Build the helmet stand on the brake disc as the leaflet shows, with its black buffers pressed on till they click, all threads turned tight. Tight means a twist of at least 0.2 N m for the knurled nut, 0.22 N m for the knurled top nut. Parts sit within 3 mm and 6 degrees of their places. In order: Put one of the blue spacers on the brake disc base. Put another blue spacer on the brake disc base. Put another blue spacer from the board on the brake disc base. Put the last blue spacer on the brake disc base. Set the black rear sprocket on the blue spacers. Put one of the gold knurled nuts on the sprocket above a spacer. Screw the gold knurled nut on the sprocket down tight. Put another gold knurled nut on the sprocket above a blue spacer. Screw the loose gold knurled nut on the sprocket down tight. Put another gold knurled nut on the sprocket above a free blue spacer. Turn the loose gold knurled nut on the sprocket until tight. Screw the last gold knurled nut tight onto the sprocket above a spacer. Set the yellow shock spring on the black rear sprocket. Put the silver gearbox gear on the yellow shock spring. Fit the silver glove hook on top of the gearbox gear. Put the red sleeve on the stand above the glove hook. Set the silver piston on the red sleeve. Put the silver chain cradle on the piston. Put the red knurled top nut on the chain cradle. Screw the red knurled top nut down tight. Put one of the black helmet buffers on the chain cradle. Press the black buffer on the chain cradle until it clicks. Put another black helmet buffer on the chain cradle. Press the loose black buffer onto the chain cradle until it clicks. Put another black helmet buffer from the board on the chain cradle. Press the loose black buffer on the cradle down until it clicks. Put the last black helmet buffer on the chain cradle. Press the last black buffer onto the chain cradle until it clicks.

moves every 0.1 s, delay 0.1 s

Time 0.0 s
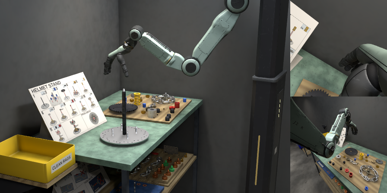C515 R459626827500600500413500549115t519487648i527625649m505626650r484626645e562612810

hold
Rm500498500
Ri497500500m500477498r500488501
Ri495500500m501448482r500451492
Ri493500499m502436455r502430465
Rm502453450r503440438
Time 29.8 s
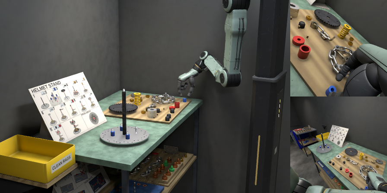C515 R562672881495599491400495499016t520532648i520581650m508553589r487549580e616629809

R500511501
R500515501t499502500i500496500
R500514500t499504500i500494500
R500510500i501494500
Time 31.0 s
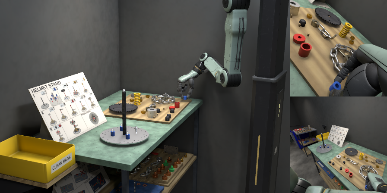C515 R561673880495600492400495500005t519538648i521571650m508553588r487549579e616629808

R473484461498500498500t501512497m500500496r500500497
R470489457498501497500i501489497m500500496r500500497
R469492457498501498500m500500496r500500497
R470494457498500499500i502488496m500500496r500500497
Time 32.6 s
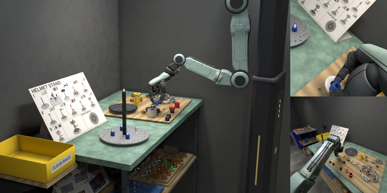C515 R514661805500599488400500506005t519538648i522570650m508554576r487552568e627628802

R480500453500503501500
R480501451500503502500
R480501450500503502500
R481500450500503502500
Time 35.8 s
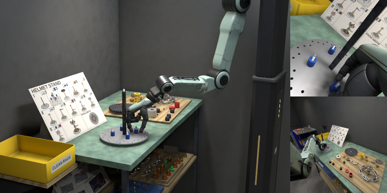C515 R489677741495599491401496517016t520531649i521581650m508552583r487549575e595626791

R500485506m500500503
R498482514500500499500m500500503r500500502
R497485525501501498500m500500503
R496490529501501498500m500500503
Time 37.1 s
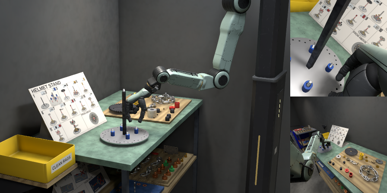C515 R487670755498600492402499518017t520531649i521582650m508552590r487549580e596626794

Rt500465500i508536499m496553555
Rt501468497i509529497m498567543
Rt501481496i507517497m502550518
Rm503528501
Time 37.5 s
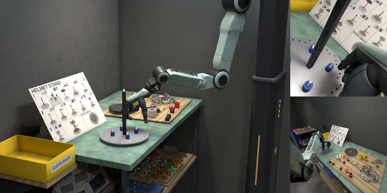C515 R487670755498600492402499518094t519496650i527619651m505597648r487549580e596626794

Rm503511499
hold
hold
hold
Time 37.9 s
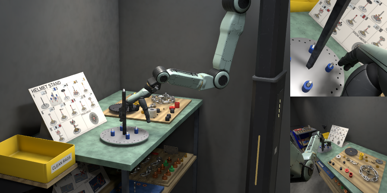C515 R487669755498600492402499518115t520487647i530625649m508625650r487549580e596626794

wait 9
R494496514500501499500t500507501i500495501m500498500
R489493529500501498500t500511501i500492501m500494500
R485495540500502497500t500513501i500490500m500491500
R483499547501503497500t499511500i500490500m500489500
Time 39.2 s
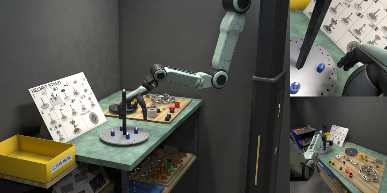C515 R484668763500600492402501519105t520496648i530618650m508621650r487549580e595626795

R483500549501503497500i500490500m500489500
R483499549501502497500t500506500i500495500m500489500
R483498549501503497500t500505500i500495500m500495500
R484499549501503497500i500495500m500495500
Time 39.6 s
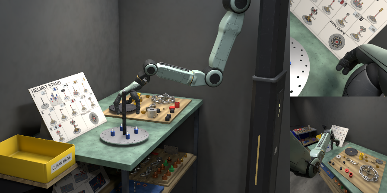C515 R476667784504600493403506523083t519506648i530608650m508608650r487549580e589625799

R483499548502503498500t500504500i500499500m500499500
R483499548502504498500t500508500i500497500m500497500r500500498
R483498548501504498500t500501500i501500500m500499500r500499500
R482498548501503498500t500498500i500499500m500498500r500500501
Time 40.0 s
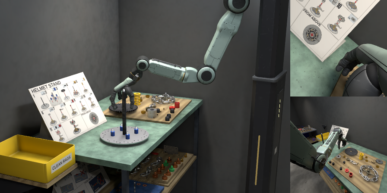C515 R469667806508599494405510528073t519512648i530604650m508605650r487549579e581622804

R482499549502503497500m500499500r500500501
R482499549501503497500
R483501548500503497500
R484504546501503497500
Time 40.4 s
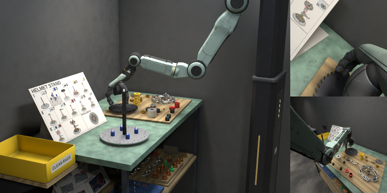C515 R461667827513599494406514532076t519509648i530604650m508604650r487548580e570617811

R488511535501502497500
R492516521
R497512509500501500500
hold
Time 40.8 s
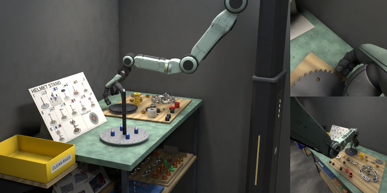C515 R457672841517598493408518535076t519509648i530604650m508604650r487548580e561611818

hold
hold
hold
R499507499
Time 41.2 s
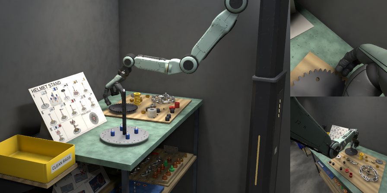C515 R457672841516598493408517535076t519509648i530604650m508604650r487548580e561611818

R499513499
R500514499
R500512500
R500508500
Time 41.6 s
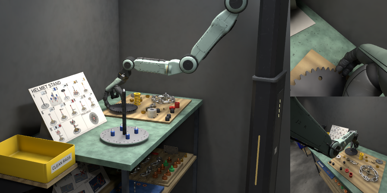C515 R457677840516598493408518535076t519509648i530604650m508604650r487548580e560610818

hold
hold
Rt500503500i500498500m500498500
Rt500506500i500495500m500495500
hold
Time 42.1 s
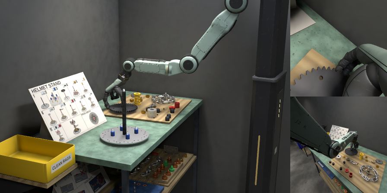C515 R456678841515599494408517535075t519509648i530603650m508603650r487548580e560611818

Rt500501500i500495500m500495500
Ri500495500m500495500
Rt500499500i500495500m500501500
Rt500504500i500499500m500499500
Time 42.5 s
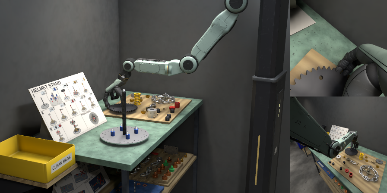C515 R456678841516599494408517535067t519512648i530598650m508598650r487548580e560610818

Rt501515499i500496500m500496499r500500497
Rt501524498i500492499m500490498r500500496
Rt502525497i499490499m500489498
R501501500501500501500t502525497i499488499m500488498r500500497
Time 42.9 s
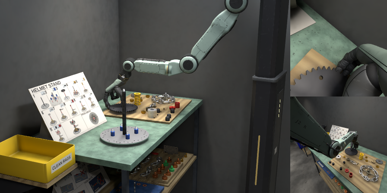C515 R457678840516599493408517535064t519514648i531597650m508597650r487549577e560610818

R501499500503500507500t502525497i499487499m499489498r500500497
R502497499505500513500r500500497
R503496499506500516500r500500497
R503496499507500515500i499489499m500491498r500501497
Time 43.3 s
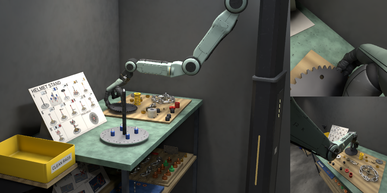C515 R457677840508600497407509535061t519515648i531595650m508594650r487549573e566614816

R501498500505500510500t502526496i499489499m500494499r500501497
R499501501502500505500t502526496i499488499r500501497
hold
Rr500501498
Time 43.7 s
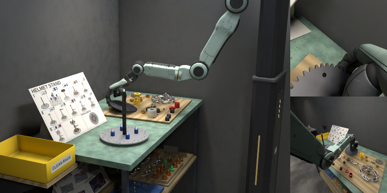C515 R457675840495600502407495535054t519517648i531592650m508588649r487550570e574619814

R499502501t503531494i499486498m500493499r500502499
R502500500500500501500t505542489i498480496m500488497
R505497499500500499500t505543488m500488496
R507494498500500498500t505543488i498477496m500487496
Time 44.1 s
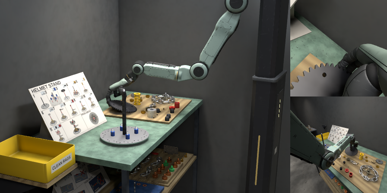C515 R458675840496600501407495536051t519519648i531592649m508586648r487552568e574619814

R508492497499500499500
R509492497499500498500i497477496m500492499
R507492498t505540487i497476495m500494499
R504495499t505534489m500492498
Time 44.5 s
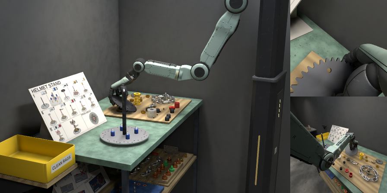C515 R462673839500600500407500536028t518531647i530583648m508574646r487552568e575619814

R501496500500500500500
Rt507535488i498483497
Rt507536487i498484497m499499500
R501497500499499500500t507534489i498486498m500501501
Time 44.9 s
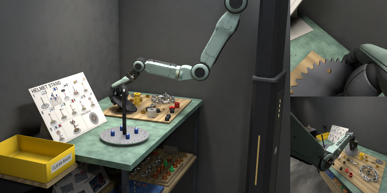C515 R462672838500600500407500536026t518530648i530581648m508569644r487552568e576620813

R502495499498500497500t506529491i498489499m500503502r499500499
R503492499497500493500t506525493i499490499m500504502
R504490498497500491500t506522494i499491499
R505491498497500492500t505520495i499491499m500502501
